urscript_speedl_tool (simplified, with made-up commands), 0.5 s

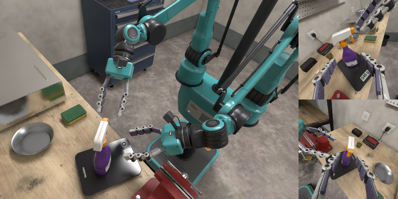R -60 481 394, -13 62 -77, -99 0 16, 52. L 18 536 304, -88 46 7, 13 10 99, 80. Camera 726, 10 72 68, 99 -14 0

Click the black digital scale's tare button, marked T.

right: speedl(in_tool([-0.176, -0.071, 0.086, -0.19, 0.01, 0.16]), a=5)
right: rq_move(140)
left: speedl(in_tool([0.000, -0.001, 0.001, 0.00, 0.00, 0.00]), a=5)
left: rq_move(79)
